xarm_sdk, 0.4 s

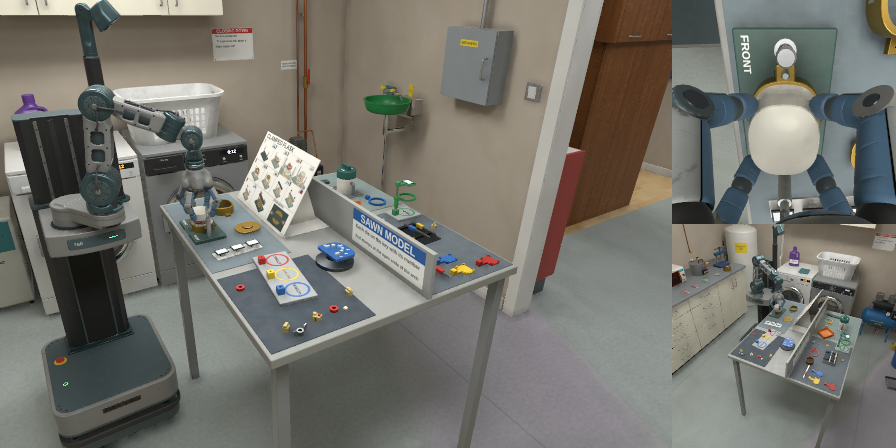R 299 368 961, 1 0 -100, 73 69 1, 70, tips 0 -45 157, 44 0 157, 0 44 157, -45 0 157. Base. Camera 1830 -101 1667, -74 51 -44, 55 83 3
arm.set_servo_cartesian([299.5, 367.8, 961.2, 179.6, 0.4, 133.5])
arm.set_gripper_position(371)
arm.move_thumb(0.0, -44.5, 156.8)
arm.move_index(44.0, 0.0, 157.0)
arm.move_middle(0.0, 44.4, 157.1)
arm.move_ring(-44.7, 0.0, 157.1)
base.move(0.0, 0.0, 0.0)

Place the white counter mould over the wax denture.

arm.set_servo_cartesian([299.8, 369.1, 957.4, 180.2, 0.1, 133.0])
arm.set_gripper_position(292)
arm.move_thumb(0.0, -34.4, 154.7)
arm.move_index(26.0, -2.0, 152.0)
arm.move_middle(-1.0, 25.6, 151.3)
arm.move_ring(-25.7, -2.0, 152.1)
